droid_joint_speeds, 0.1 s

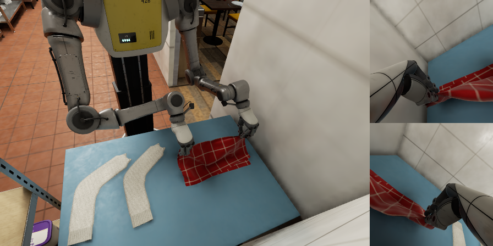R joints 40 17 -79 104 -3 -94 93, 533 46 972, 12 -1 -99, 99 -7 12, 0, tips 17 39 135, 25 52 135, 6 52 136, -11 51 132. L joints 3 13 -1 112 6 -71 11, 578 347 975, 13 1 -99, -99 -7 -13, 0, tips 16 -38 136, 25 -51 135, 6 -53 136, -11 -52 132. Torso joints 929. Base. Camera 872 -219 1642, -54 38 -75, 48 87 10

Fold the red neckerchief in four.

[-0.26, -0.11, -0.14, -0.07, 0.03, 0.00, 0.07, 1.00, 0.000, 0.000, 0.000, 0.000, 0.000, 0.000, 0.000, 0.000, 0.000, 0.000, 0.000, 0.000, -0.30, 0.00, -0.03, 0.00, 0.04, -0.07, -0.06, 1.00, 0.000, 0.000, 0.000, 0.000, 0.000, 0.000, 0.000, 0.000, 0.000, 0.000, 0.000, 0.000, 0.006, 0.000, 0.000, 0.00]
